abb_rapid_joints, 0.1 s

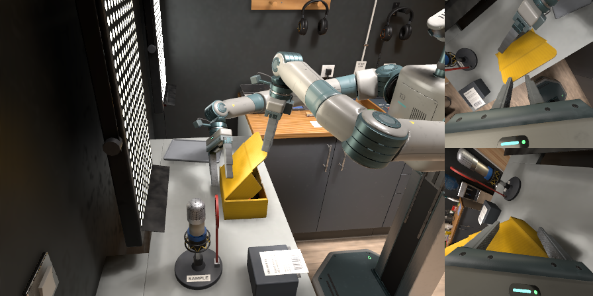R joints 74 19 -67 60 -70 68 8, 763 16 110, -1 76 -65, 37 -60 -71, 107. L joints 101 20 -82 96 -87 99 52, 620 41 255, 14 0 -99, -41 -91 -6, 34. Torso joints 746. Base. Camera 853 892 754, -9 -86 -51, -100 10 1
T_ROB_R: MoveAbsJ [73.6,19.4,-67.5,59.8,-70.3,68.3,8.2], vmax, fine, tool0;
T_ROB_R: g_MoveTo 106.9;
T_ROB_L: MoveAbsJ [101.0,20.0,-81.8,95.8,-86.5,98.9,51.6], vmax, fine, tool0;
T_ROB_L: g_MoveTo 34.3;
Set_torso [746.1];
Set_base [0.0,0.0,0.0];

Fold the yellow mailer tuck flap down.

T_ROB_R: MoveAbsJ [73.4,20.4,-68.0,62.4,-71.2,67.1,10.0], vmax, fine, tool0;
T_ROB_L: MoveAbsJ [100.9,20.0,-81.9,95.8,-86.6,98.8,51.5], vmax, fine, tool0;
